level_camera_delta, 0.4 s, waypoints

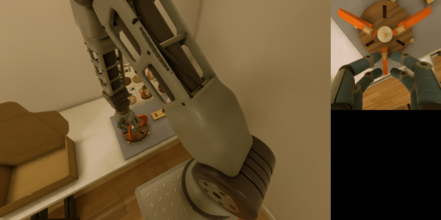R -195 606 370, 0 100 1, 100 0 -1, 17, tips 18 -16 145, 18 17 146, -18 16 146, -18 -15 146. Base. Head -27 51. Camera 746, 0 78 63, 100 0 0

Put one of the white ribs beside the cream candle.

R518456516500467501513t500493501i500506500m500506500r500492500 B500500500
